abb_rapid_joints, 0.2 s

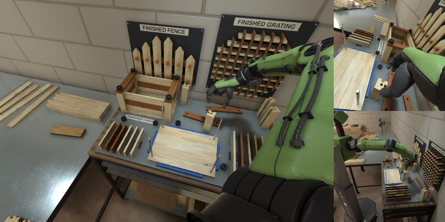R joints -50 106 63 54 95, 418 -545 1070, -9 23 -97, 91 42 1, 55, tips 15 12 124, 23 81 125, 6 82 125, -10 40 66. Torso joints 829. Base. Head -35 47. Camera 115 -46 1584, 56 -39 -73, -58 -82 0
MoveAbsJ [-50.3,106.1,62.7,54.3,95.0], vmax, fine, tool0;
g_MoveTo 54.7;
Set_thumb [15.2,11.9,124.2];
Set_index [23.4,81.4,125.4];
Set_middle [6.0,81.9,124.9];
Set_ring [-10.0,40.4,66.2];
Set_torso [829.2];
Set_base [0.0,0.0,0.0];
Set_head [-35.2,46.9];

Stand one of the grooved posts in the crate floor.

MoveAbsJ [-50.0,106.3,62.2,55.2,95.4], vmax, fine, tool0;
g_MoveTo 54.6;
Set_thumb [15.3,11.6,124.3];
Set_index [23.4,81.5,125.4];
Set_middle [6.5,82.0,125.0];
Set_ring [-10.0,40.4,66.5];
Set_torso [803.4];
